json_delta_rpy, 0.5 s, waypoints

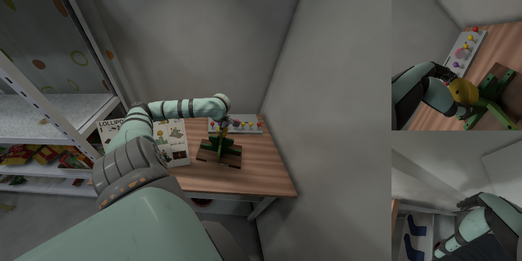R 167 -224 56, 44 86 -27, 55 -50 -67, 81, tips 13 -10 103, 18 89 104, 3 90 105. L 412 387 193, -8 -3 -100, -85 -51 9, 45, tips 13 -10 104, 18 -68 105, 3 -68 105. Base. Head 56 42. Camera 70 70 639, 37 61 -70, 83 -56 -5

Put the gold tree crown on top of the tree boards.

{"right": {"position": {"x": 0.1, "y": 0.0, "z": -0.4}, "rotation": {"roll": -0.1, "pitch": -0.1, "yaw": 0.0}}, "left": {"position": {"x": 0.0, "y": 0.0, "z": -4.0}, "rotation": {"roll": 0.5, "pitch": -0.1, "yaw": -3.2}, "grip": 0.39, "thumb": {"thumb_x": 0.6, "thumb_y": -7.5, "thumb_z": -1.0}, "index": {"index_x": -0.6, "index_y": 5.0, "index_z": 0.0}, "middle": {"middle_x": 0.0, "middle_y": 3.0, "middle_z": -0.5}}, "head": {"pan": -0.1, "tilt": 0.0}}
